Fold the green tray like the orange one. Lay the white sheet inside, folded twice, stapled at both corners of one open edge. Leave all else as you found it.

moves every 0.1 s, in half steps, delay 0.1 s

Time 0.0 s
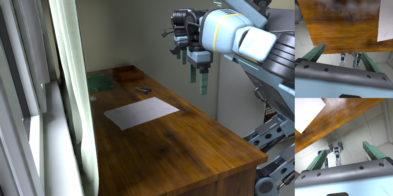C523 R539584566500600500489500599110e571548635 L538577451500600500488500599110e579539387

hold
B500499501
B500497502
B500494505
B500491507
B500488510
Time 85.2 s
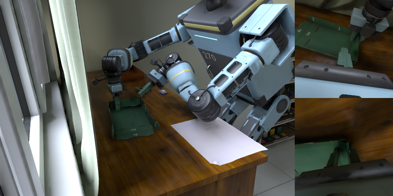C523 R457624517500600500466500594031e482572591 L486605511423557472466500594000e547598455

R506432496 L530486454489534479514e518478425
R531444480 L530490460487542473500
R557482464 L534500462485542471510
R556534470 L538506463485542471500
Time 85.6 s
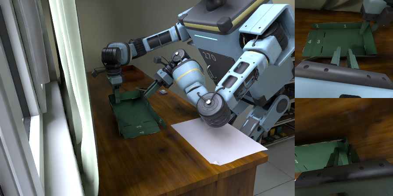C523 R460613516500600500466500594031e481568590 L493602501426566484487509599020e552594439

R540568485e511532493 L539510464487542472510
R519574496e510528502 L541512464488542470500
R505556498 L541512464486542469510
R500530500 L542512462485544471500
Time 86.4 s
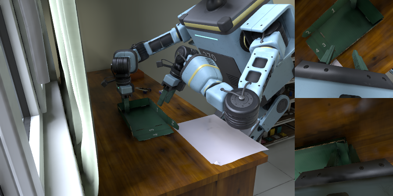C523 R469624511500600498466502594030e483574588 L510606484458591506554520582054e565582415

L536524460485542471500
L528538470485542471500
L520548480487544472500
L512554490488544470500
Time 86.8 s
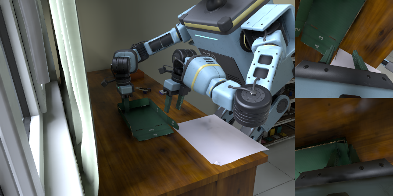C523 R469624511500600498466502594030e483574588 L519612477481598506580512559054e569578410

L501552492487540472500
L465534478492524482500e472490513
L432514466
L414502474
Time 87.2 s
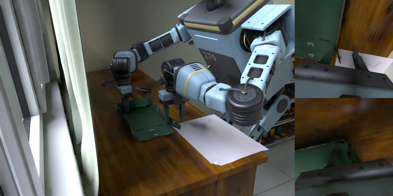C523 R469624511500600498466502594030e483574588 L518621474500600500594500535054e565578412

L417500494
L430500521
L444500541499500502491
L454500553
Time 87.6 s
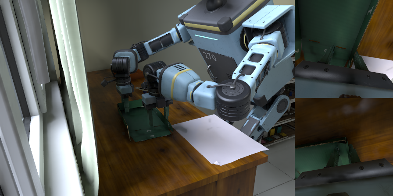C523 R468624511500600498466502594030e483574588 L503621472501600500594499535055e557576418

L460500555502498505475
L478500547
L492500538502498505479
L502500524
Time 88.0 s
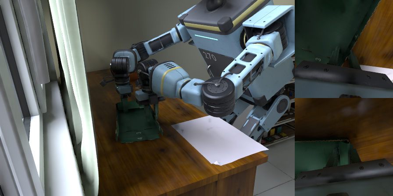C523 R467624512499600498467501594032e483574588 L497621481502600500594498534025e549576425

L501500515
L501500509
L501498503501498503505
L501480496
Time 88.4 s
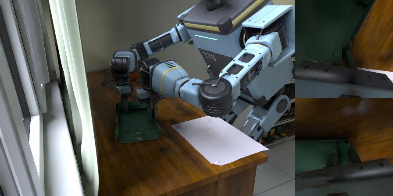C523 R467624512498600498467501594032e483574588 L498621485501600500594499534013e549577427

L500460489500498500504e495474490
L488444481e489448483
R511528500 L478442474e487440484
L480462480
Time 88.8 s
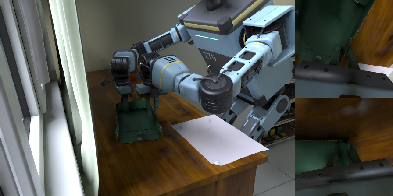C523 R467624512499600498467501594032e483574588 L498614483500600500594500535022e548571424

L492488493
hold
hold
hold
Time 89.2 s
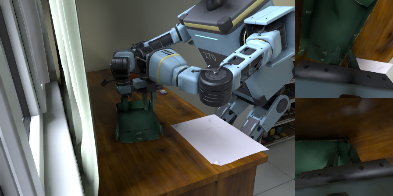C523 R467624512499600498467501594032e483574588 L495609480500600500594500535022e547567423

hold
L496502499
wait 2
L499502497
hold
L492502493500500500505
L459502472
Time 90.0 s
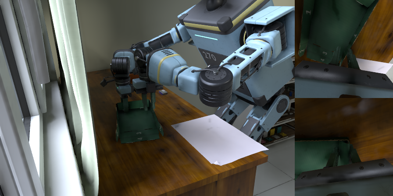C523 R467624512499600498467501594032e483574588 L495609480500600500594500535022e547567423

L426500448500500500505
L407500435
L406502432500500500503
L406502432
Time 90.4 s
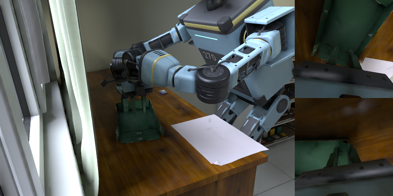C523 R467624512499600498467501594032e483574588 L482609471500600500594500535031e544564425

L405502434
L415504442
L427506449
L438518455
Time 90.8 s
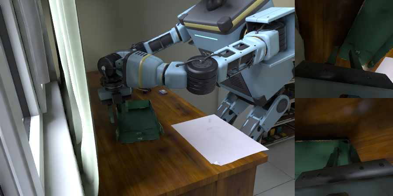C523 R467624512499600498467501594032e483574588 L464609458501600500594499535034e537560434

L454554470
L478582485499502502520
L512562496
L539522504e535524436
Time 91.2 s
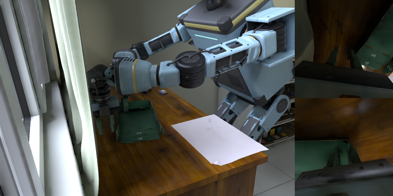C523 R467624512499600498467501594032e483574588 L455619451501600500594499534040e532560445

L553502512
L560502534
L551502551
L526502561
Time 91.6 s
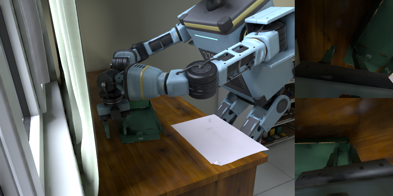C523 R468624511499600498466501594032e483574588 L465622454500600500594500534054e539565432

L504502563501500498492
L491502563
L485502550501500498478
L478502530
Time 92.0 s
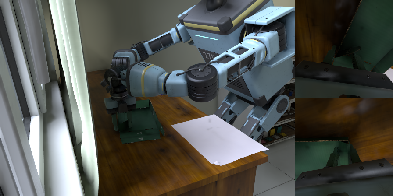C523 R468624511499600498466501594032e483574588 L468622468500600500594500534046e538567435

L475500514502500501481
L478500502
L482500495500500500497
L484502496
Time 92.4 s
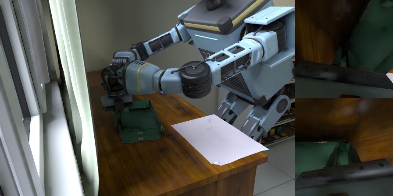C523 R468624511499600498467501594032e483574588 L464622472501600500594499534015e535566441

L489494494499498502504
L493474491500498504500
L499458491e503476480
L502452490
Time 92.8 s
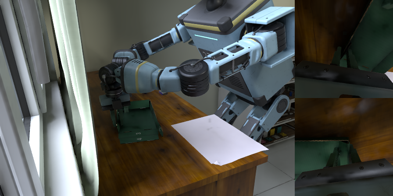C523 R468624511499600498467502594032e483574588 L463619471501600500594499534018e534565442

L510458478500484500496
L533474453498444499500
L553484428496408500496
L562490421497394501500
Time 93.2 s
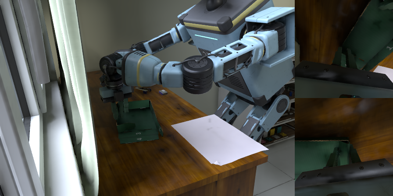C523 R468624511499600498467502594032e483574588 L466610466500600500586500550014e537561435

L561496425497394501500e559514430
L558510426497394501500e558514438
L550532436498394499490
L530564456498394499500
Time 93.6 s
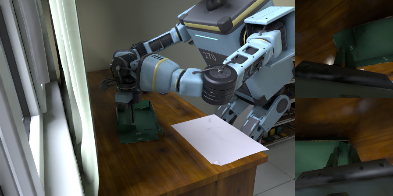C523 R468624511499600498467502594032e483574588 L479610450499600497526504596010e550565419

L512580479498410499500
L501566496498450499500
L497542501
L497520503500498500500
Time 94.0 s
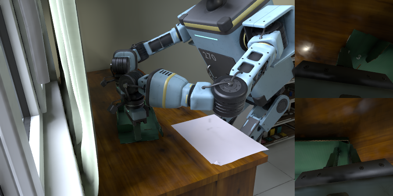C523 R468624511499600498467502594032e483574588 L484623444502600495466505594000e555574418

hold
hold
R504512501 L498482499
R502498501 L497452501
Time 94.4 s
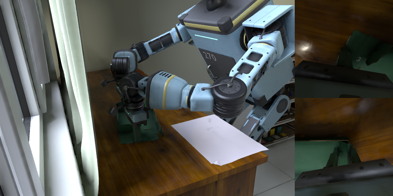C523 R468624511499600498467502594032e483574588 L484624444502600495465505594000e555574418

R500494500 L495422509e487462495
R500494500502498501490 L494416517
R498498506502498501490 L495444513
R496500511502498501490
